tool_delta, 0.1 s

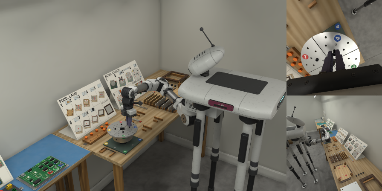R -114 1061 1719, 0 100 -1, 61 -1 -79, 9. Base. Camera 2063, -1 45 89, 100 2 0

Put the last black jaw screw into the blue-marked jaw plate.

R500500502500500500491
